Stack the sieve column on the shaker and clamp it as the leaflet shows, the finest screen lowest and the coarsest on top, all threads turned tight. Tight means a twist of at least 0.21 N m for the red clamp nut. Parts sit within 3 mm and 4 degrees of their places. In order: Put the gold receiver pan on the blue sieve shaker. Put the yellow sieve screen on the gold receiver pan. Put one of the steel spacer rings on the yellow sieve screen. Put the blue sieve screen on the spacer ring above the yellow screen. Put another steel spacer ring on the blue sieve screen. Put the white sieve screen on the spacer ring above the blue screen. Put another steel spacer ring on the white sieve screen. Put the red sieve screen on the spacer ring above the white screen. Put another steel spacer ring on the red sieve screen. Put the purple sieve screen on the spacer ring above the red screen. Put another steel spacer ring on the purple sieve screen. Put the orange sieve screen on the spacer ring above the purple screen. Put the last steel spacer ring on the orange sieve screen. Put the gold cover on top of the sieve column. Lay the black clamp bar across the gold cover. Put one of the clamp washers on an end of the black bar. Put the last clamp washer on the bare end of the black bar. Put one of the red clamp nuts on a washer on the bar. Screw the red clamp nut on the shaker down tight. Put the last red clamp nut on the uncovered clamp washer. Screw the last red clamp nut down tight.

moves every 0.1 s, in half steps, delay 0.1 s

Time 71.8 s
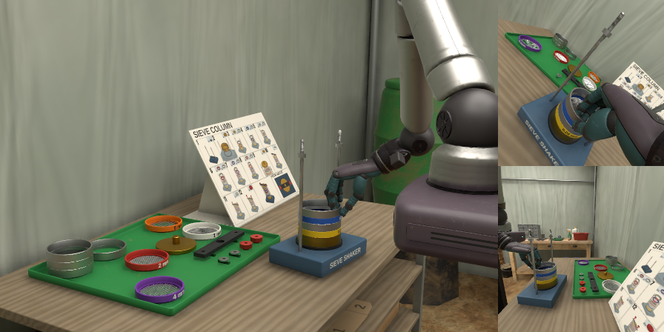C513 R551605590474596505406474524005t515536625i521557626m504555624r487555622l472553610e581478564

Rt500495500i500506500m500507501r500508500l500508500
Rt500498500i500502500l500506500
Rr500501500l500504500
hold
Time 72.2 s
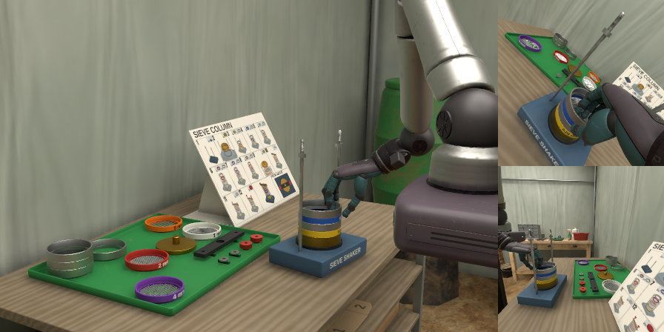C513 R551605590474596506407474524018t515530625i521563626m504563625r487564622l472563610e581478564

hold
hold
R500488497
R499474498
R494458499
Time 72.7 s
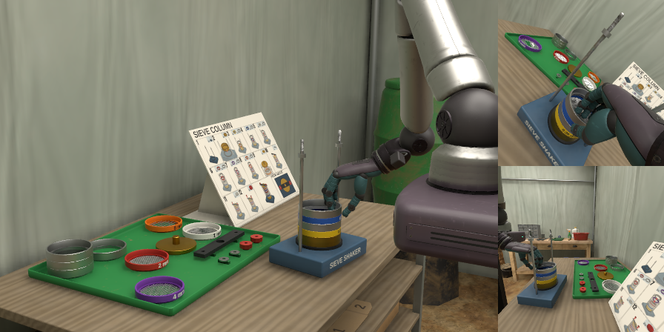C513 R551603590474596505407474524017t515530625i521563626m504563625r487564622l472565610e581477563

R485448504
R458448514500504497500
R428450524500508497500t500495500i500505500m500505500r500505500l500505500
R398458531498514494500t500483500i500517500m500516500r500515500l501514500
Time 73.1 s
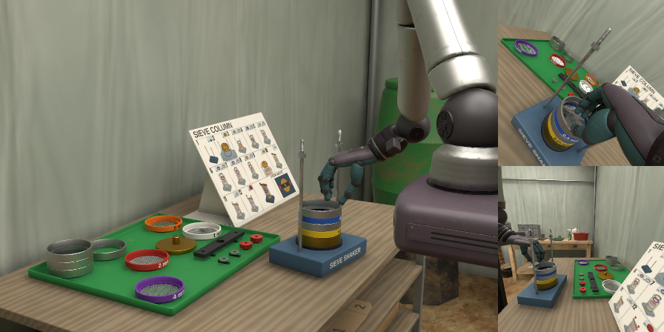C513 R547597591475597506407474524018t515530625i521563626m504563625r487564622l472565610e580472557

R380464537497520492500t500472500i500528500m500526501r500522501l500526499
R371470538498524491500t500468499i500534499m500531500r500531500l499529495
R368474541497526490500t500471496i500532495m500529498r500533496l500525490
R368486544497526490500t500479495m500522496
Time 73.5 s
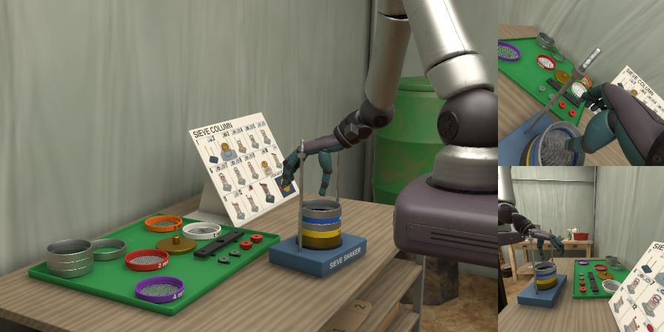C513 R526591598481598507409480536092t515494624i521603625m504599626r487600622l472598605e572468549

R370500550497528490500t500488496i500508496m500513497r500512496l500509494
R375522553496528491500
R381540558496528491500r500502500
R389554562496528491500l500503498
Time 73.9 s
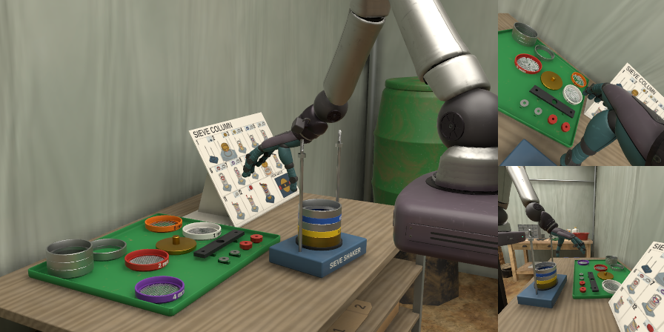C513 R506593606488599506414486550096t515482620i521611621m504612623r487612618l473604602e562473550

R396564565496528491500
R400570567496526491500
R403576567493526490500l499503498
R405578570494526492500e513622615
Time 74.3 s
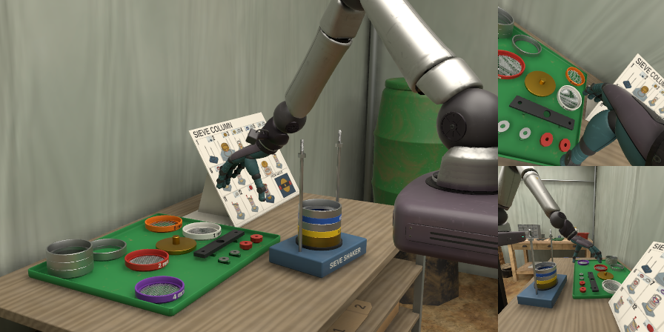C513 R489604616494600504422493562096t515482620i521611621m504612623r487613619l473605602e554486560

R410576577494528492500
R413574577495526494500
R418574571495522494500
R430570560495516496500
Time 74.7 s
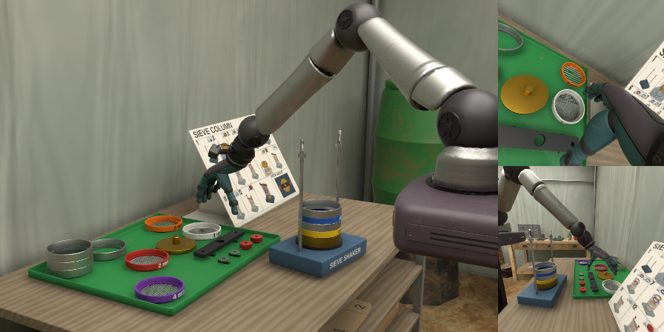C513 R474616628499600501431499572096t515482620i521611621m504612623r487613619l473605602e555508576

R443562550499510498500
R460548537
R474534525
R485518514
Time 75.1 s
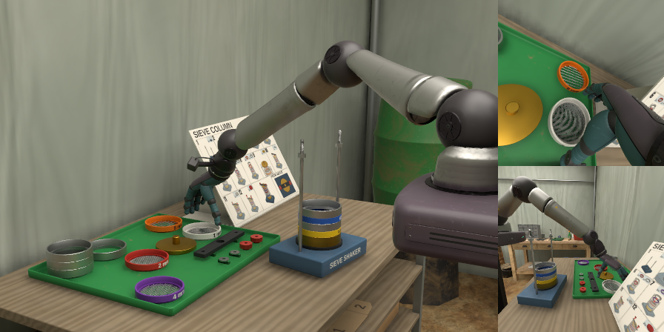C513 R467624634500600500434500575096t515482620i521611621m504612623r487613619l473605602e551521578

hold
hold
R502500499500500500500
hold
hold
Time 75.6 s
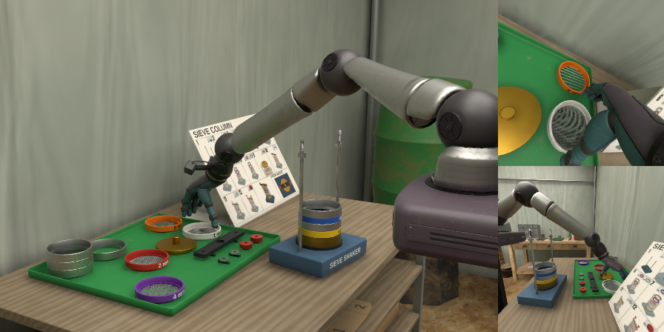C513 R465626635500600500434500575096t515482620i521611621m504612623r487613619l473605602e550525579

R503512498
R504524499
R503536498
R503538498t500504503i500496503m500493503r500493503l499495503
R503528498t500512505i500490505m500487503r500487503l499490505
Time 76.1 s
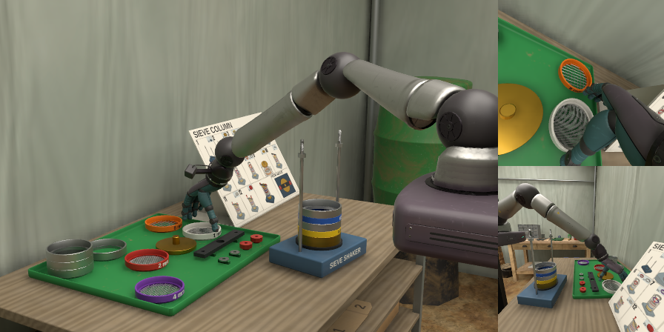C513 R466629635500600500434500576096t515482620i521611621m504612623r487613619l473605602e549528579

R503518498t500513504i500487504m500487502r500488502l500490505
R503510498t500513502i500487502m500488500r500488501l500489504
R503508498t500508502i500499500m500498500r500498500l500505498
Rt500527505i499493503m501494501r500501500
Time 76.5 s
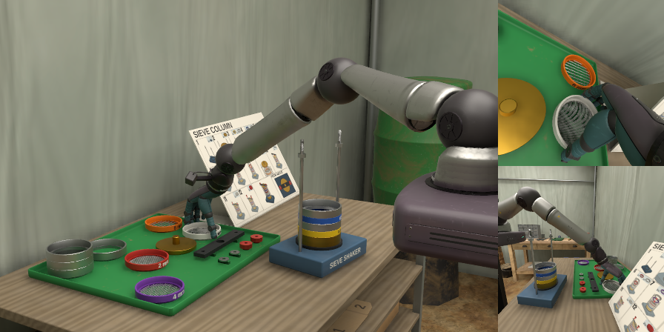C513 R466633635500600500434500575096t515488623i521601625m504601625r487598622l473591609e548530579

Rt501546503i499483504m501490501r500503500
R502498499t502550501i499477504m501486501r501497501
R502488499t502551500i499471504m500481500r501492501l500499500
R502470499m500480500l500498501e511482504
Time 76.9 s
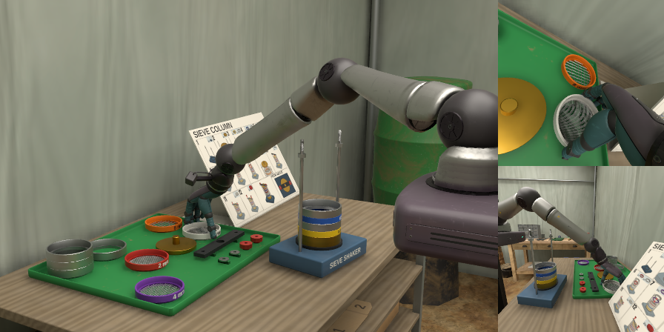C513 R466633635500600500434500576096t515492624i522604625m504603625r487600622l473599605e548530579

R502452499
R502448499m501481500
R503458498
R502474499
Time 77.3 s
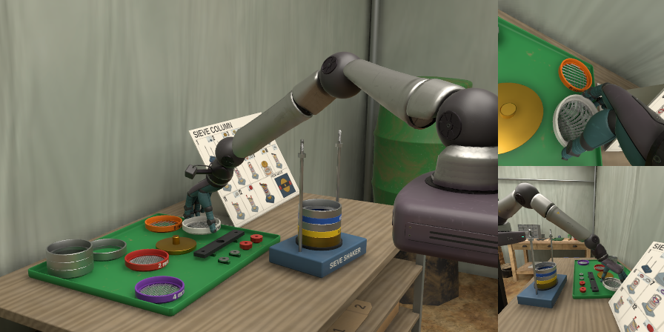C513 R466628635500600500434500575096t515491624i522603625m503603625r487599622l473597606e550526579

R500486497
hold
hold
hold
